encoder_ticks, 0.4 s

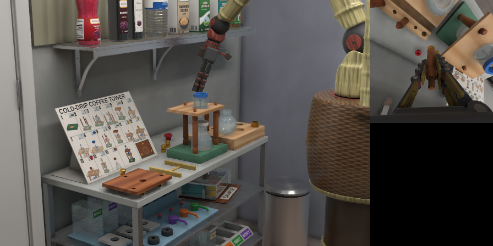R joints 15 28 25 83 27 34 -70, 717 -115 252, 28 18 -94, -55 83 -1, 21. Torso joints 275. Base. Camera -282 1963 657, 44 -87 -24, -89 -45 0
2222,2363,2331,2995,2352,2429,1251,21,275,0,0,2048

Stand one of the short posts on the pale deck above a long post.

2133,2309,2317,3035,2309,2434,1383,13,275,0,0,2048
